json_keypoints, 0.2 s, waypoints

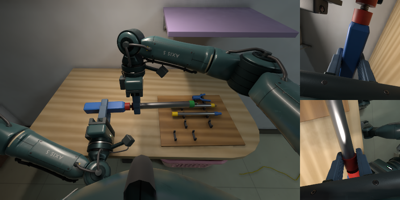R 421 23 173, -25 -1 -97, -97 2 25, 26. L 430 128 179, 99 2 17, 17 -2 -99, 29. Base. Head -3 46. Camera 110 -4 528, 70 -4 -72, -5 -100 0
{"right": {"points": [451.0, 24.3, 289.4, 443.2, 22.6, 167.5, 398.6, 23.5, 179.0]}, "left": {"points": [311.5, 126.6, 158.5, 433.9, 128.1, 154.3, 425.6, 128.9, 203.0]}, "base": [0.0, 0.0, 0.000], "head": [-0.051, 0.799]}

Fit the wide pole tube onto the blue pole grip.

{"right": {"points": [473.2, 24.6, 281.5, 428.7, 24.7, 169.7, 410.8, 25.2, 178.6]}, "left": {"points": [310.4, 125.7, 158.7, 430.4, 126.4, 169.4, 426.9, 126.8, 189.1]}, "base": [0.0, -0.1, 0.000]}
